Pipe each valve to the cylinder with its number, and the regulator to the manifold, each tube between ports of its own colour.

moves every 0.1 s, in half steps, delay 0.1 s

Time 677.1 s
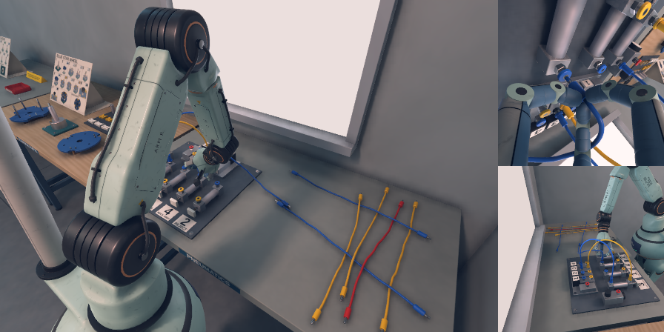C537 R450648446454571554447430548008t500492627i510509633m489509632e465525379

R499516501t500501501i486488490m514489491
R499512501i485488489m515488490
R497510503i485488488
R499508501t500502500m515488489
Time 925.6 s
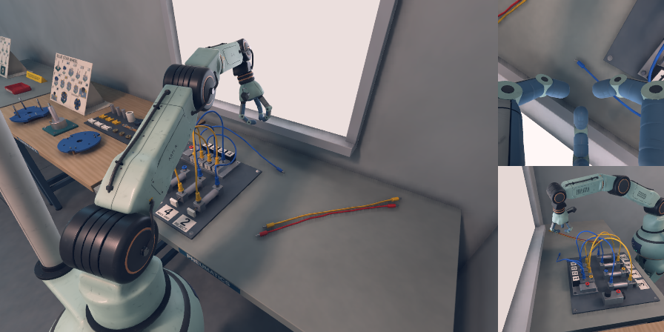C537 R509614472532591473432542560030t500477633i520512633m480511632e463557406

R515512487487506488500
R511508491491504492500
hold
R499500499
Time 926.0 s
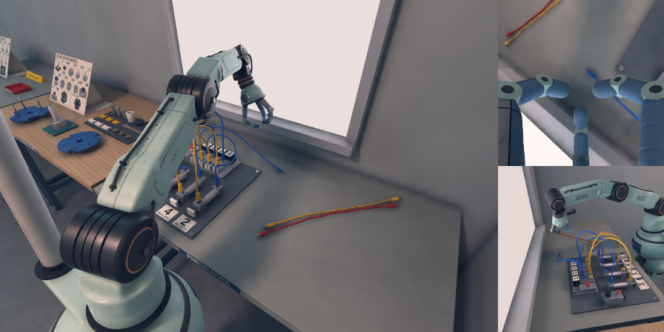C537 R512616469538585464438553558030t500477633i520512633m480511632e463564409

hold
hold
hold
B500503500
B500509500
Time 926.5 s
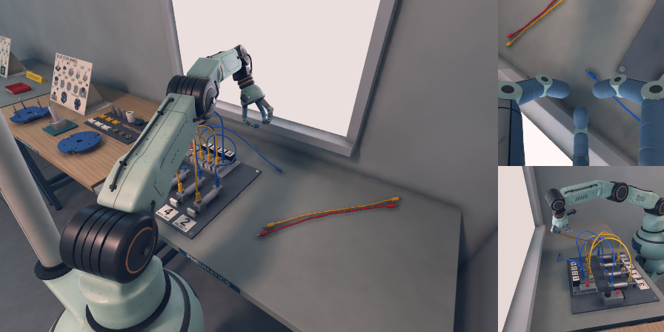C537 R511616469539585464438553558030t500477633i520512633m480511632e463564409

B501516500
B501522500
B501527500
B501531500
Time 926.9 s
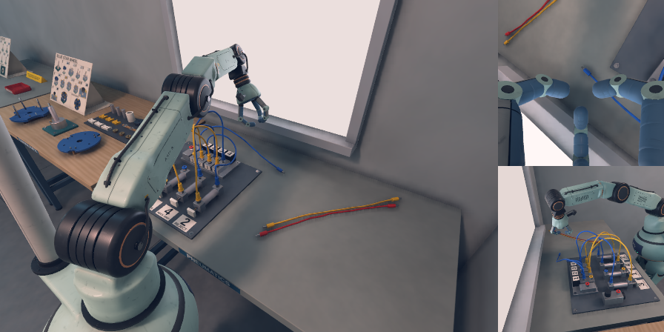C537 R507616473539585464438553558030t500477633i520512633m480511632e458564412

B502533500
B502534500
B502534500
B501532500
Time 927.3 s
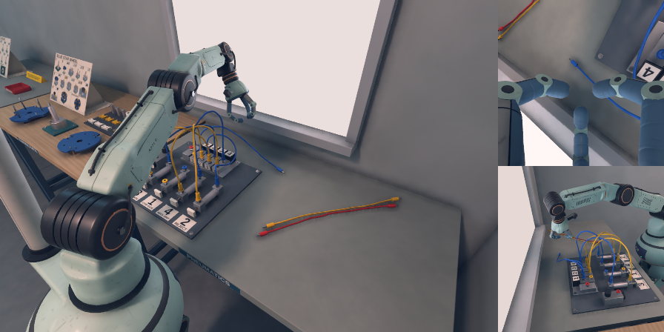C537 R495616482539585464438553558030t500477633i520512633m480511632e447564421

B501529500
B501525500
B501520500
B501515500
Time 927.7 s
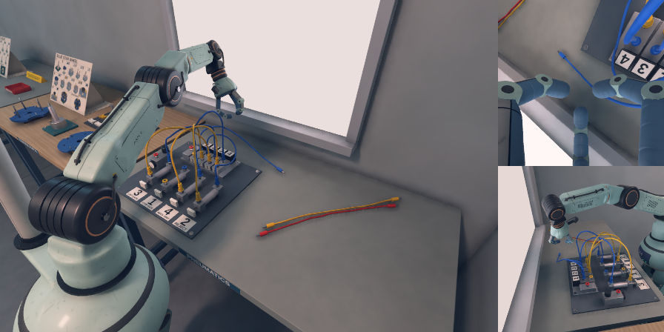C537 R484616490539585463438553558030t500477633i520512633m480511632e437564429

B501508500
hold
hold
hold
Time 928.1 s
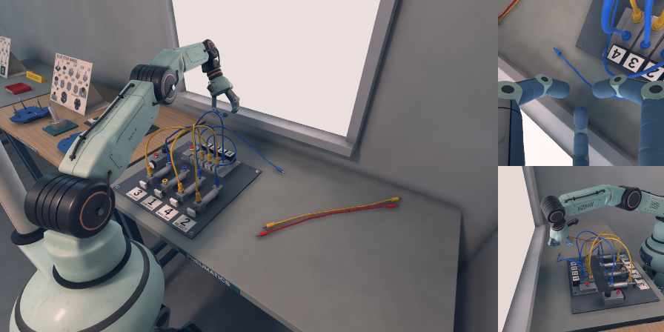C537 R481616492539585463438553558030t500477633i520512633m480511632e433564432

hold
hold
R535524497501506499500
R570546492504512498500
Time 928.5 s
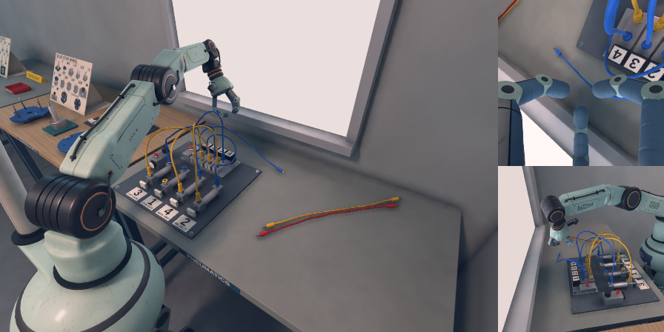C537 R482616492539585464438553558030t500477633i520512633m480511632e433564432

R583558485504508498500
R576558478501502499500
R570560470499500499500
R565562465497500500500
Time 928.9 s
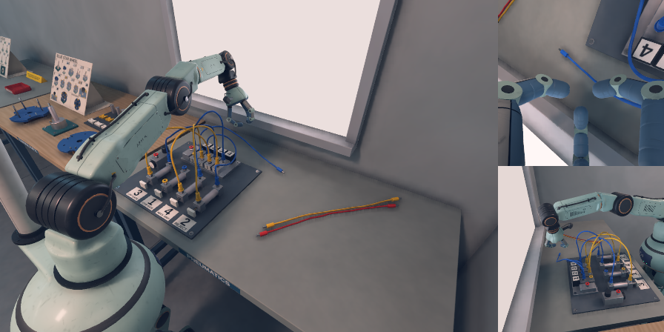C537 R498627489537585463442553562030t500477633i520512633m480511632e442572431

R564562461496500502500
R561566458496498502500
R554566463
R549564469500498500500
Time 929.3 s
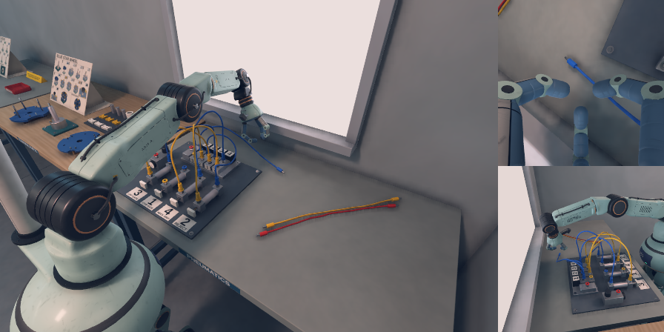C537 R512642480537584460441554560030t500477633i520512633m480511632e450576429

R540560478
R535554486503498500500
R529550492
R524544495501500499500
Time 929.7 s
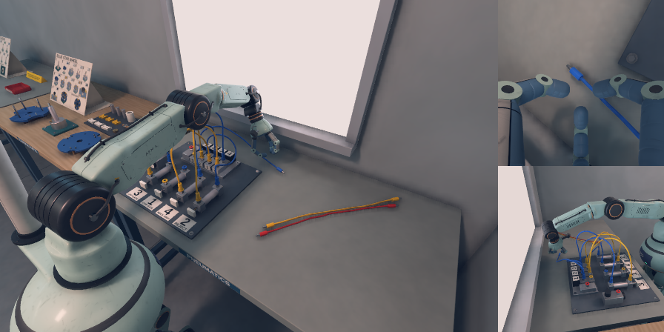C537 R521655475537585461440553560030t500477633i520512633m480511632e455581427

R514526500
R504510501501500499500
hold
hold
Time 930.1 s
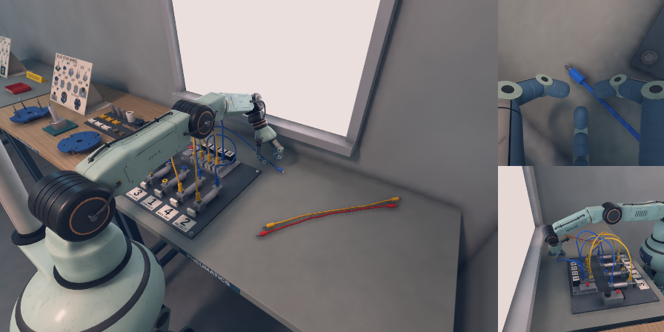C537 R524661475537585462441553561030t500477633i520512633m480511632e457587427

R519516482503498503500
R536534468506496505500
R530540474
R515536487t500507500i496498500m504498500
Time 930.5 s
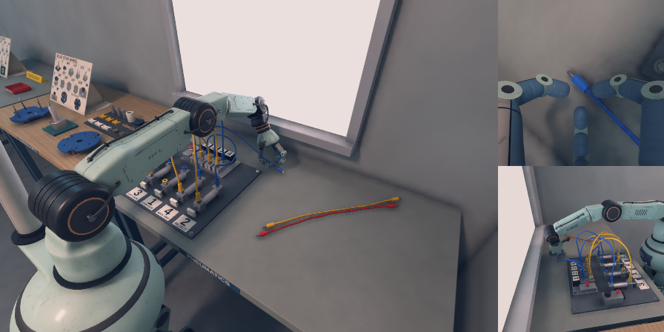C537 R528665471536586464439551561030t500477633i520512633m480511632e460585425

R504524496
R500514500i496497500m504498500
R500510500t500499499i496498500m504498500
R499512499t500498500i496498500m504498500
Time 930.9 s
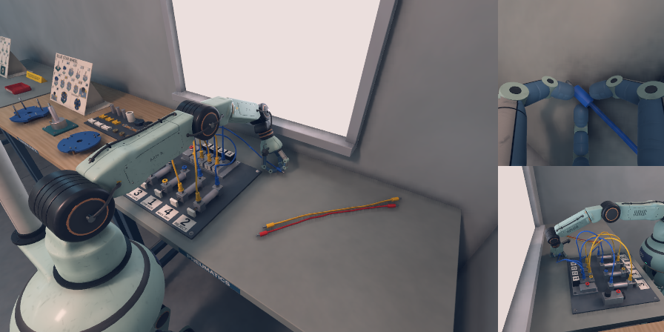C537 R530670470536586465439550561020t500483633i517509632m484509632e461587424

Ri496498501m504498501
Rt500498501i496499501m504499501
R501510499t500499501i499501500m501501500
R501508499t500503499i496500497m504499497
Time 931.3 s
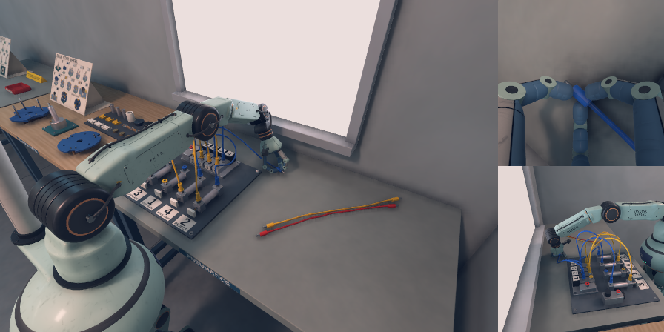C537 R530670470536586465439550561016t500481632i513506633m487506633e461588424

R501502499
R501494499
R500484500
R500474500i496499498m504499498
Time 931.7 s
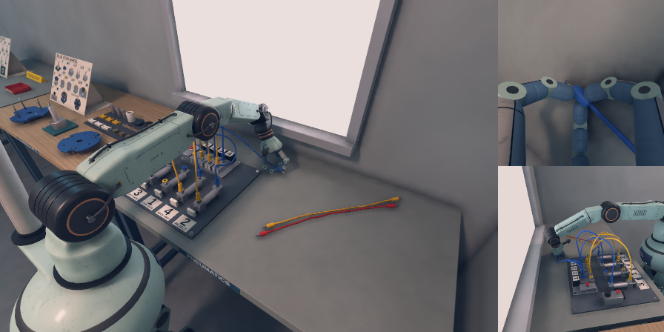C537 R530670470536586465439550561014t500483631i513506632m487506632e461587424

R500462500t500501499i495499497m505498497
R500456500t500502499i494498497m506498497
R499472499i493498496m506498496
Rt500502499m507498496
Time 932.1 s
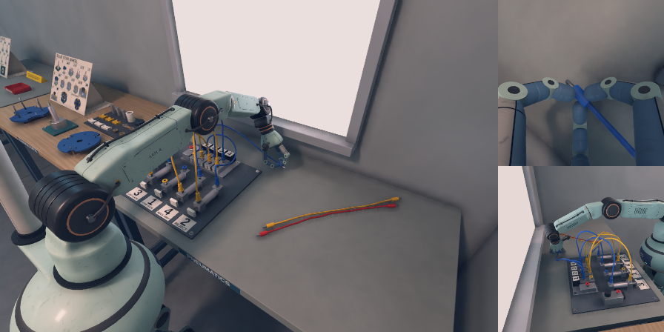C537 R530662470536586465439550561012t500484630i513505631m488506631e461582423

Rt500502499i492498495m508497495
hold
Rt500502499i491497494m509497494
Ri490497494m510497494
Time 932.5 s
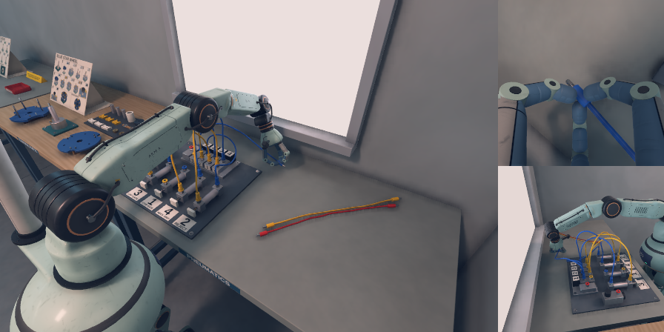C537 R530661469536586465439550561011t500486629i512505631m488505631e460581423

hold
Rt500501500m510497493
R494480503
R482440508503504500500
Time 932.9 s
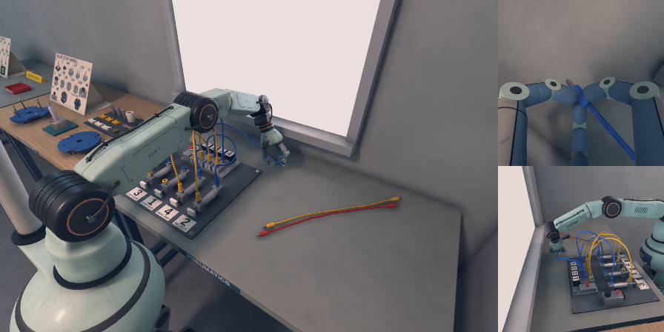C537 R530661469536586465439550561010t500487629i512505631m488505631e460581423

R472408509506508500500i490498493m511498493
R468400508507510501500t500500501
R468400508507512501500
R471402508508514500500i489498493
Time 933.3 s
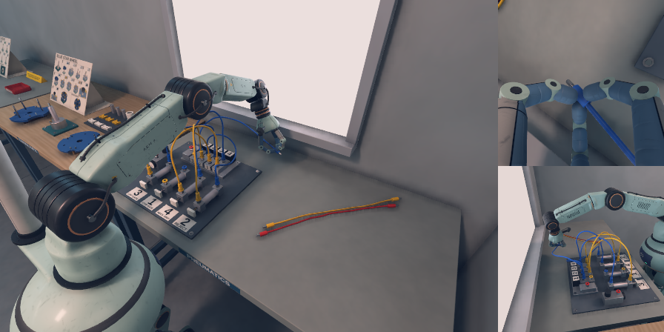C537 R525644471535588467442548566010t500487629i512505631m488505631e457568422

R466404510510514501500
R461404510510512501500
R454406511509512503500
R445412512507510504500
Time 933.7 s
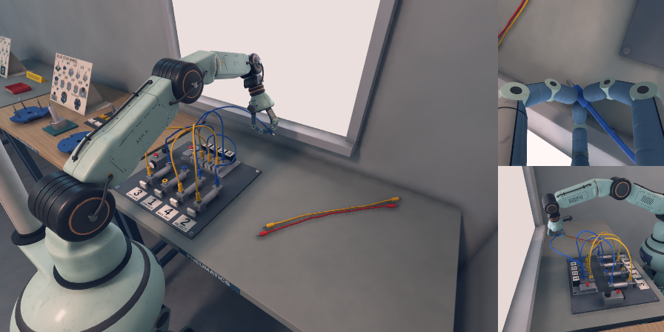C537 R517623473531590470448543574010t500487629i512505631m488505631e452555419

R437422515507506504500
R428426515506506505500
R421438517503504506500
R414446518502502507500i489499493
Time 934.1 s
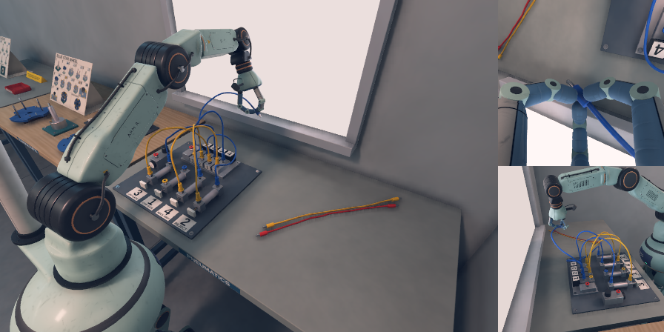C537 R503605476527593473452537579010t500487629i512505631m488505631e446545417

R409454518502500510500
R407460517500500508500m512499492
R403462519499500510500t500500501
R406466519499498510500
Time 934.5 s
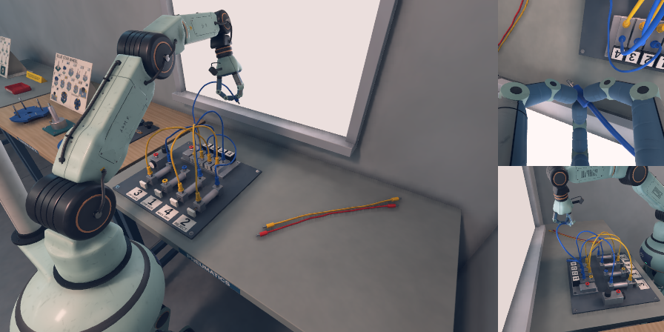C537 R483594480522594474450533580010t500487629i512505631m488505631e437539416

R424472514500498508500
R462486505i488498492m512498492
hold
R501502501
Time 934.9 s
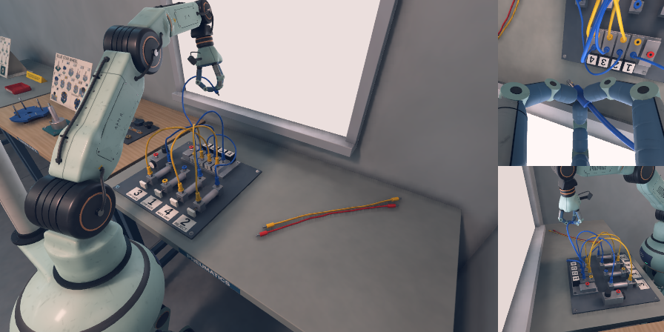C537 R468588483518595474448531580011t500486630i512505631m488505631e431537417

hold
B500499500
B498495500
B495489500
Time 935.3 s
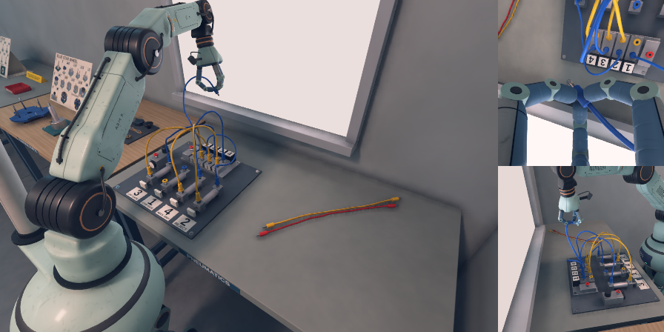C537 R468588483517595474448531580011t500486630i512505631m488505631e431538417

B493483500
B491477500
Rt500500501 B489473499
B487469499
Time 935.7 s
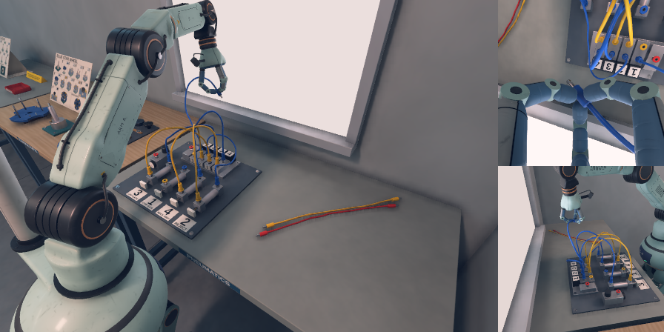C537 R472588477517595474448531580011t500486630i512505631m488505631e435538411

B486467500
B486466500
B486467500
B487469499
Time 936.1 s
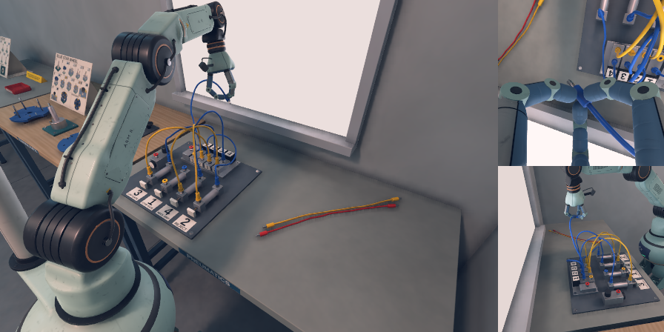C537 R480588464517595474448531580011t500486630i512505631m488505631e444538397

B488471499
B489474500
B491479500
B494485500
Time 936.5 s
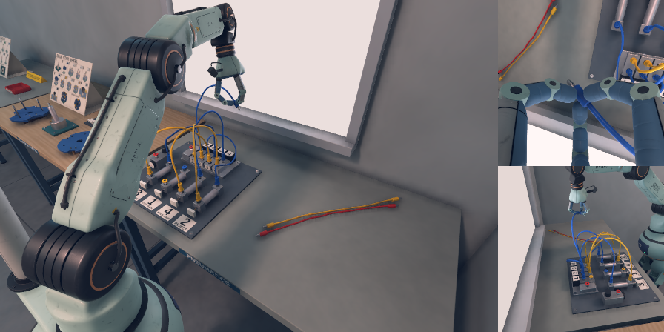C537 R488588452517595474448531580011t500486630i512505631m488505631e451538386

B497493500
hold
Rm512499492
hold
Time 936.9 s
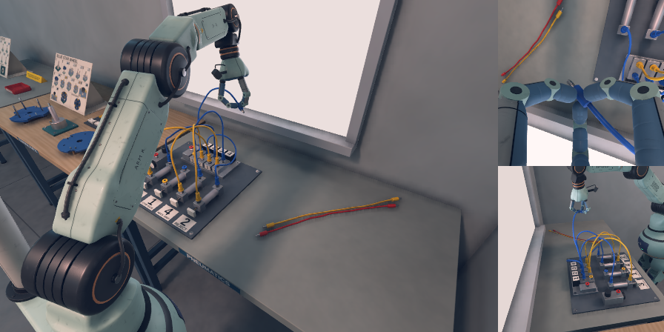C537 R491588448517595474448531580011t500486630i512505631m488505631e454538382

Ri488499492
hold
hold
hold
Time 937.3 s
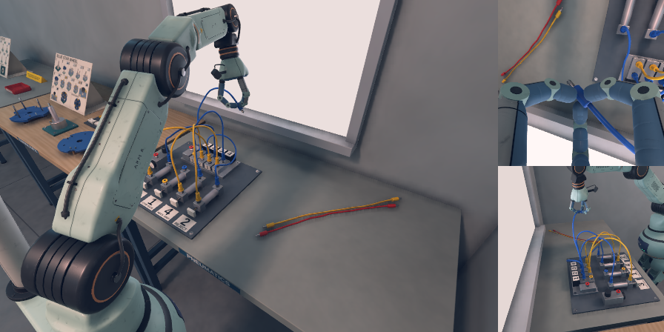C537 R490588448517595474448531580011t500486631i512506631m488506631e454538382

hold
R467494483512496511500
R434488465523494519500
R424482456529498522500
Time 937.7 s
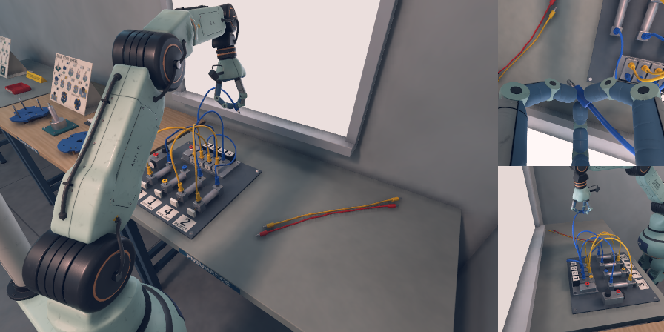C537 R486588446512597480445523580011t500486631i512506631m488506631e453533378

R427486458532502522500
R430488464533504520500
R430490464532506519500
R431490463532510519500
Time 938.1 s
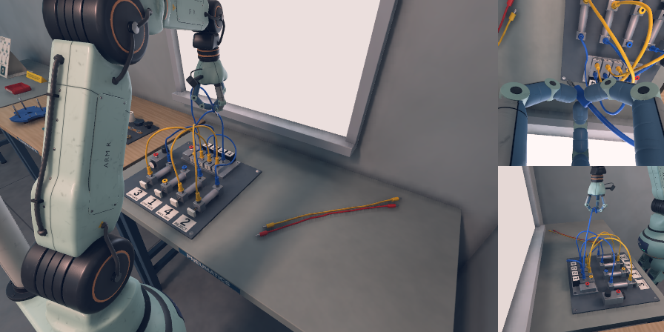C537 R469585438498600504445495583011t500486631i512506631m488506631e446514356

R431490463532512519500
R430494464530512517500
R427502467530512517500
R424512467527514518500
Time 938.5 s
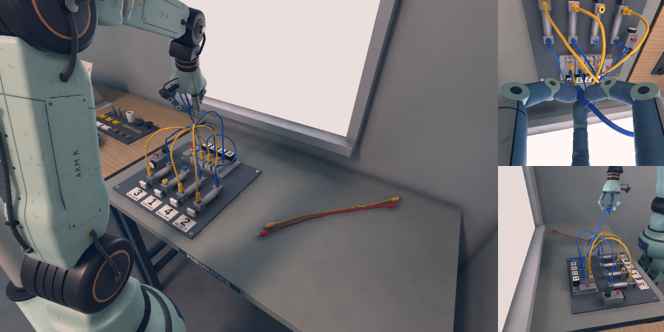C537 R453584431487595528455469584011t500486631i512506631m488506631e439505334

R418520467526516519500
R413536473525518520500
R412550477522520521500
R417564486516520518500
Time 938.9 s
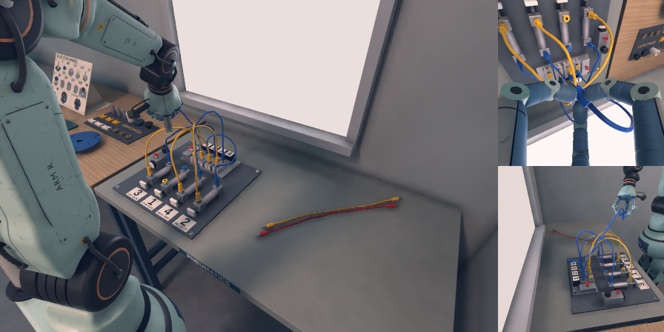C537 R434590425479585548472447580011t500486631i512506631m488506632e435502317

R423574491512520514500
R429584497507522510500
R438586505503522506500
R451592514500524500500
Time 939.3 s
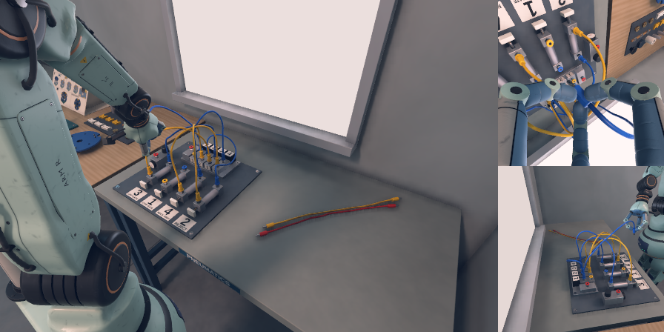C537 R419606423482579558490439579011t500486631i512506631m488506631e435502318

R465596522500528497500
R487592534503532494500
R504578539505530494500
R508544527504518496500
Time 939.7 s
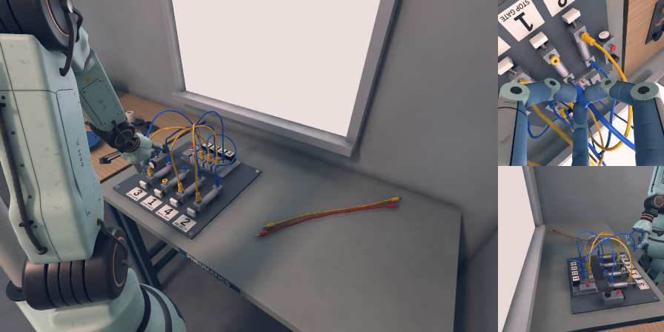C537 R414627429498579561506439579011t500486631i512506631m488506631e431506339

R505512510
hold
hold
R499500501500500500500
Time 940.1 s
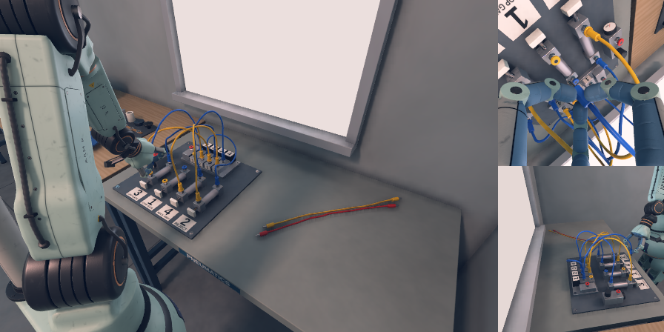C537 R415630431502578563509438578011t500486631i512506631m488506631e429509347

Rm513498492
hold
Rm512499492
R504506507501504499500
R514526529505516494500
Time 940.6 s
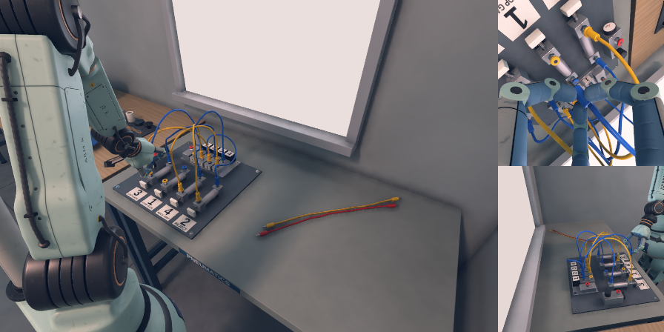C537 R415630431502578563510438578011t500486631i512506631m488506631e429509347

R526542549510526490500
R534544560505522491500
R537538560501516496500
R537532554501512499500
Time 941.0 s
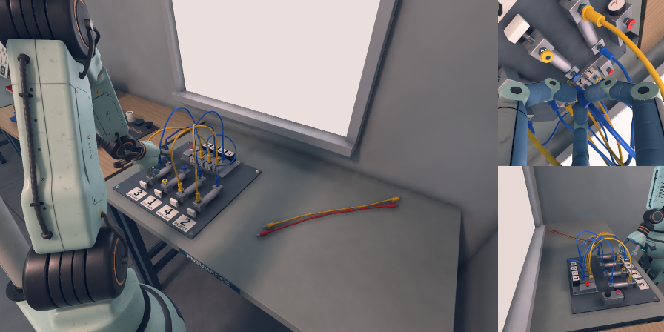C537 R420637441515575564517434573011t500486631i512506631m488506631e426515360

R533524550503510500500
R530520547503508500500i488499493
R527518542503506500500
R525518540504506498500
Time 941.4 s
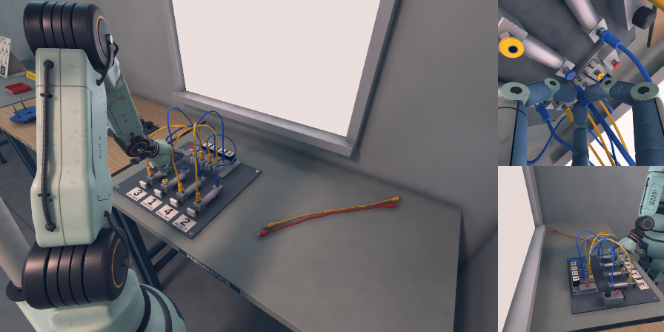C537 R428643452521574564523433571011t500486631i512506631m488506631e427522370

R522514535504506498500
R512508517
hold
R500498500
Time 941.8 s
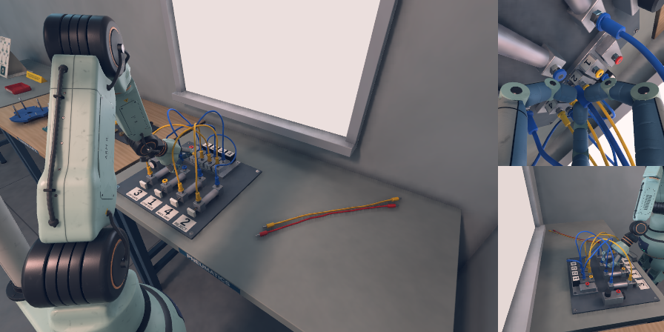C537 R433646459523573564525431568011t500486631i512506631m488506631e428526375

hold
hold
hold
hold
R503508497
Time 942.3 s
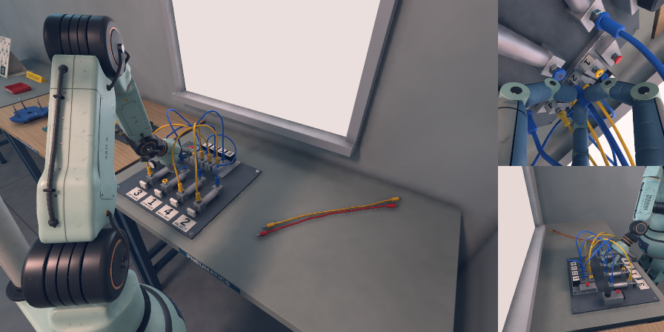C537 R433646459523573565525431568011t500486631i512506631m488506631e428526375

R504516496
R504512496
hold
R500500500
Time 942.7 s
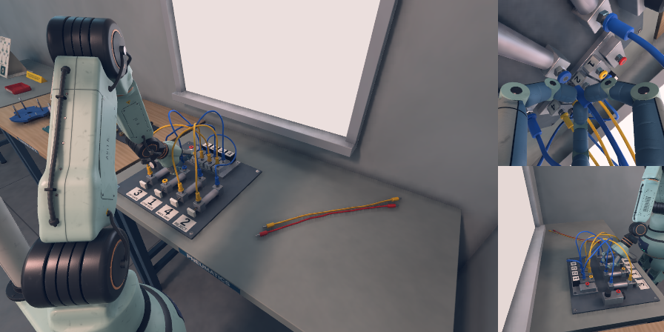C537 R433648458523573565525431568011t500486631i512506631m488506631e428527376

hold
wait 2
R500504500t500502499i486497491m515497490
R500508500t500502498i485497490m516497489
R503510503
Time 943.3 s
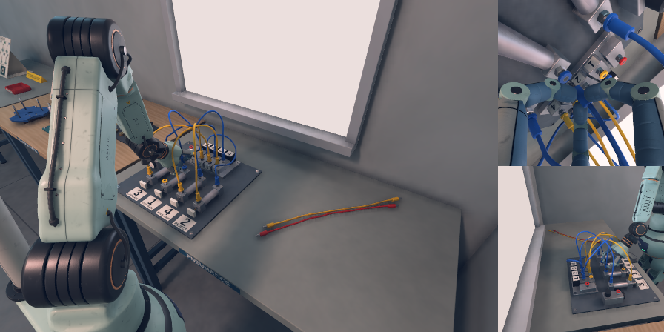C537 R433649458523573565525431568011t500486631i512506631m488506631e428527377

R506510503m515498490
R506508503
Rt500500501
R500504500
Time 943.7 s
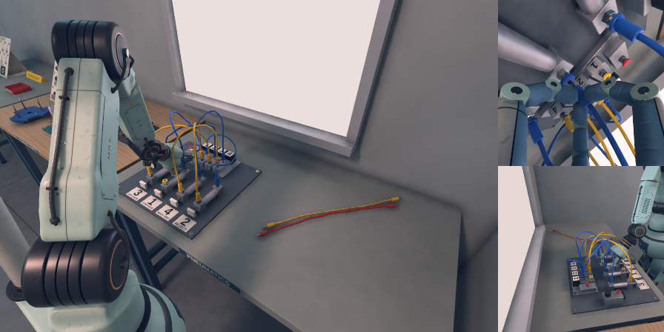C537 R434651459523573565525431568010t500487629i512506631m488506631e428529378

R500506500499500501500
R499506499494500503500
R497504497490500505500
R499506499493500502500
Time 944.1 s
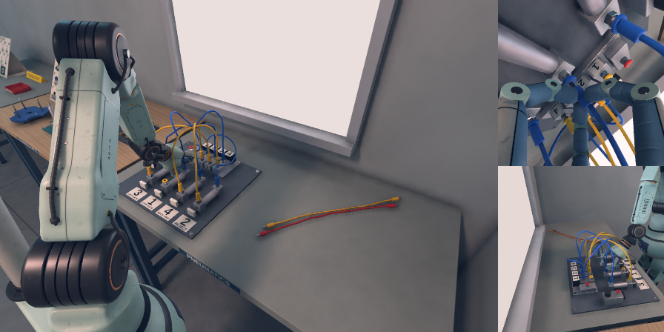C537 R434651459523574563525433569011t500487629i512506631m488507631e428529378

R499510499t500503498i489494492m512494492
R499510499t500503497
R499510499
Rt500501499i488495492
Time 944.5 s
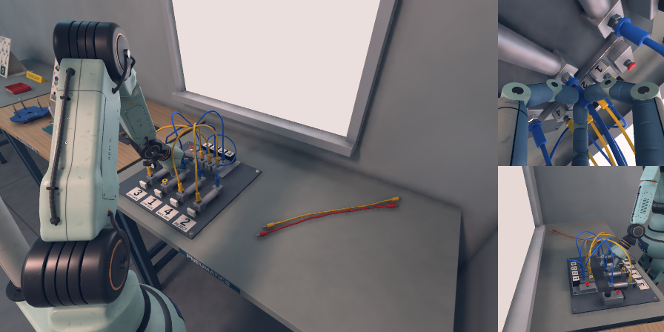C537 R434652458522576561526435571009t500488629i512505631m488506631e428529378

Rm512495492
Ri488496492
hold
Ri490497494m509496494
Ri496499498m503499498
Rt500499500i501500500m499500500
Rt500496500i503501500m498502500
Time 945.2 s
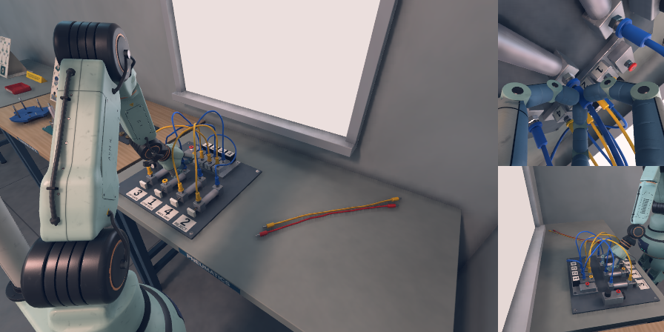C537 R434653458522576561526435571009t500489628i512505631m488506631e428529379

Rt500497500m498502500
Ri502501500
R500496500
R502480504496502499500
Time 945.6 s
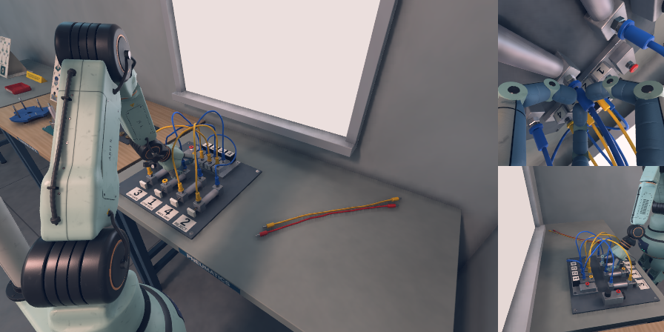C537 R434653458522576561526435571015t500486628i515506631m485507631e428530379

R503466506490502499500t500501505i497500502m503499502
R503468506486502500500
R502480504486500503500t500496503i496500501m503499501
R502490504487500507500i495498500m505498500
